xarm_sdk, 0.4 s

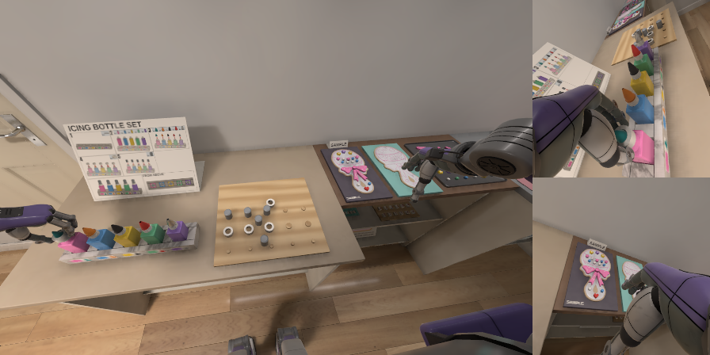R 332 -450 1061, 0 0 -100, 88 -48 0, 96, tips 15 -12 123, 21 106 124, 4 106 125, -13 107 122. L 386 536 942, 0 0 -100, -48 88 0, 30, tips 14 -23 124, 24 -67 126, 6 -68 126, -11 -44 55. Base. Camera 84 -13 1430, 65 -10 -75, -15 -99 0
right.set_servo_cartesian([332.4, -450.3, 1061.3, -179.8, -0.1, 61.2])
right.set_gripper_position(850)
right.move_thumb(15.0, -12.1, 123.1)
right.move_index(21.1, 105.7, 124.2)
right.move_middle(4.0, 106.3, 125.3)
right.move_ring(-12.5, 106.7, 121.6)
left.set_servo_cartesian([385.8, 535.6, 941.8, 179.8, 0.0, -151.2])
left.set_gripper_position(263)
left.move_thumb(14.2, -22.7, 124.4)
left.move_index(23.9, -67.4, 125.8)
left.move_middle(5.8, -67.5, 125.6)
left.move_ring(-10.7, -43.5, 55.3)
base.move(0.0, 0.0, 0.0)

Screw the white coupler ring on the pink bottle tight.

right.set_servo_cartesian([332.2, -449.8, 1061.9, -179.8, -0.1, 61.2])
right.move_thumb(14.9, -12.0, 123.1)
left.set_servo_cartesian([385.8, 535.5, 941.1, 179.8, 0.1, -113.5])
left.set_gripper_position(360)
left.move_thumb(14.2, -18.7, 124.4)
left.move_index(23.9, -75.2, 125.3)
left.move_middle(5.9, -75.0, 125.2)
left.move_ring(-10.7, -42.0, 58.8)
